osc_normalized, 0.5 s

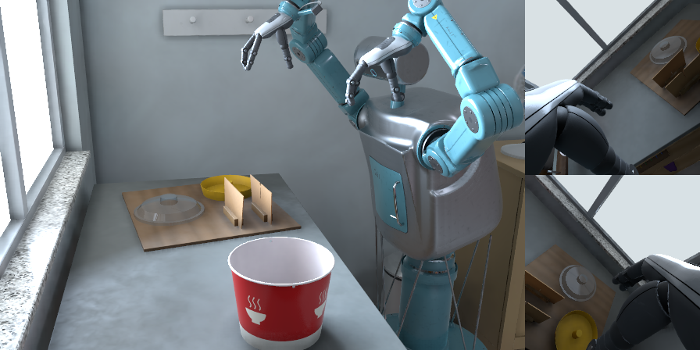R 522 -45 392, 1 0 -100, 100 0 1, 96, tips 15 -12 123, 21 106 124, 4 106 125. L 368 271 350, 0 0 -100, -100 0 0, 96, tips 15 12 123, 21 -106 124, 4 -106 125. Base. Camera 956 1415 574, -26 -92 -31, -96 27 0

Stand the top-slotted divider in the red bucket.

[0.000, 0.000, 0.000, 0.000, 0.000, 0.000, -1.00, 0.000, 0.000, 0.000, 0.000, 0.000, 0.000, 0.000, 0.000, 0.000, 0.000, 0.000, 0.000, 0.000, 0.000, 0.000, -1.00, 0.000, 0.000, 0.000, 0.000, 0.000, 0.000, 0.000, 0.000, 0.000, 0.427, 0.043, -0.132]
